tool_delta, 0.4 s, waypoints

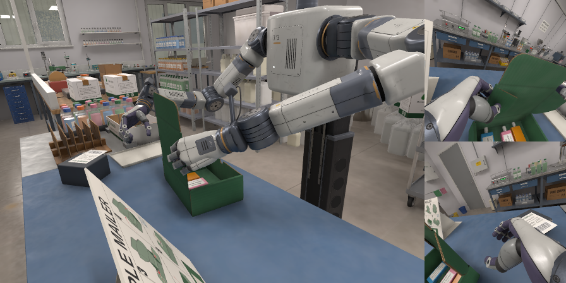R -269 279 862, 42 58 -70, -84 -4 -54, 48, tips 15 15 125, 21 78 126, 4 78 126, -12 79 122, -28 81 109. L -89 255 616, -41 53 74, 88 1 48, 1, tips 15 -42 122, 21 -58 124, 5 -58 123, -12 -58 121, -28 -58 109. Base. Camera 428, -2 35 94, 100 5 0

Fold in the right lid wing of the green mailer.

R529514539493506510501t500499499i500501500m500501500r500500500l500500500 L495500503500499499499t498484493i499513495m500509495r500503499l500500500 B500500500
